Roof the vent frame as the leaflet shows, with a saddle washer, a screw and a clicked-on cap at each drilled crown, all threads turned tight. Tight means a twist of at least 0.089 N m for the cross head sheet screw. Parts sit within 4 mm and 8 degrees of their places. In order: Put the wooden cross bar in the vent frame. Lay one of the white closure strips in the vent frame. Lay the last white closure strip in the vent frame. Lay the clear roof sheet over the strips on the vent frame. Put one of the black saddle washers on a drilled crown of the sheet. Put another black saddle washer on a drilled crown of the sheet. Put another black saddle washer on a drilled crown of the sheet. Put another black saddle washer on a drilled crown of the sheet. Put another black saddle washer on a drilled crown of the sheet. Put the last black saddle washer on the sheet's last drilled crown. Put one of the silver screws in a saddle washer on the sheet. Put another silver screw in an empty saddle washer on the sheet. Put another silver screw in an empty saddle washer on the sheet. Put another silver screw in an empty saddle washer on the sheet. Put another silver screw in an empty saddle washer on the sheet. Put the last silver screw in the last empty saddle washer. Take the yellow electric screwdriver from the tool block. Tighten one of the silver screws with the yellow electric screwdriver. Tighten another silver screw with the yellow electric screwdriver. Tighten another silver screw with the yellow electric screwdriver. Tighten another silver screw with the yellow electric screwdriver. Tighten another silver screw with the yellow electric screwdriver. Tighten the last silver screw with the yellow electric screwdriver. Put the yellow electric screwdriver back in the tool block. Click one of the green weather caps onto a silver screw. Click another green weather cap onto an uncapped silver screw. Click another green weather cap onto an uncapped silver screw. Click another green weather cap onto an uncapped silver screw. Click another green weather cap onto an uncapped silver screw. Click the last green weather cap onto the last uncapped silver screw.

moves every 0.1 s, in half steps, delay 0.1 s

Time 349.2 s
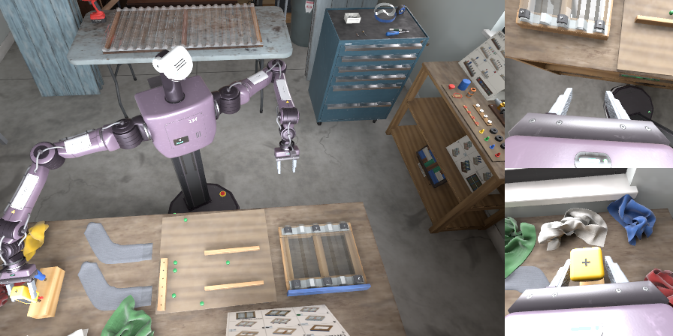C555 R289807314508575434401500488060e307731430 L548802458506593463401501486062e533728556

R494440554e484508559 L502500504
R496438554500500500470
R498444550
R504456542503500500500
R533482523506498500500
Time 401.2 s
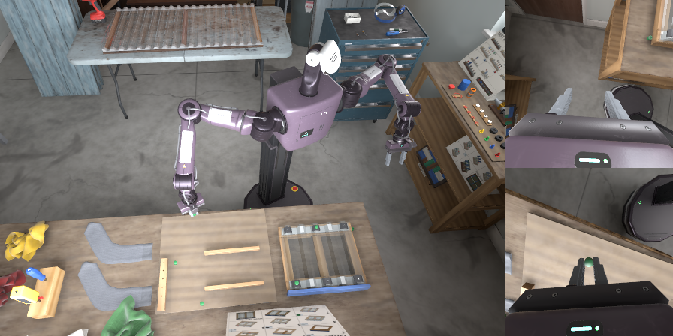C555 R442828412500600500588500548015e441721474 L684802471507593463401501486062e668729569

R609500489500516500500e495516476
R607500490500516500500e496516461
R606500489500518497500e497518451
R607500488500518497500e498518441
R607500488500516500500e502520428
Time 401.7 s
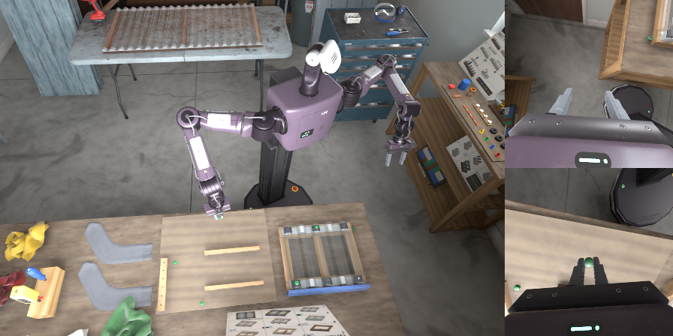C555 R469828409500600500594500534015e440724467 L684802471507593463401501486062e668728569

R607500490500516500500
R607498490500518500500
R606498489500518500500
R606500489500516500500
R606500489499516499500
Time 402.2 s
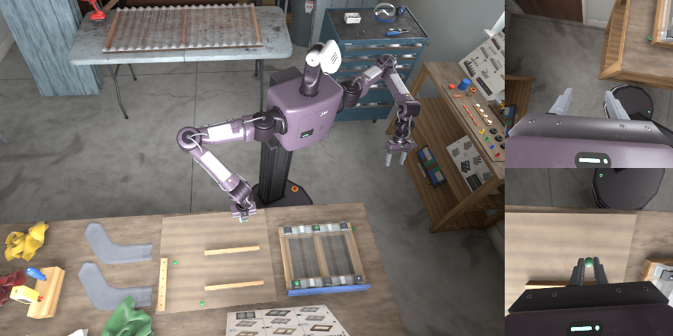C555 R499828405500600500598500519015e443729442 L684802471507593463401501486062e668728569

R604498490500518497500
R607498490501518499500
R607500490500518500500e587506392
R606500489500518500500
R597498489500516500500
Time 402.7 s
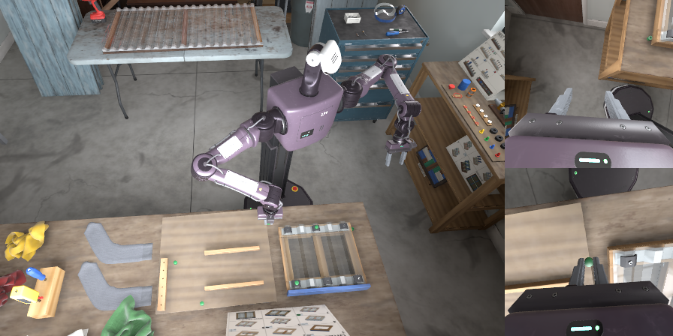C555 R531829402500600500600500501015e467731407 L684802471507593463401501486062e668728569

R586498493500514500500
R562498495499510499500
R538498497499506499500
R517500499
hold
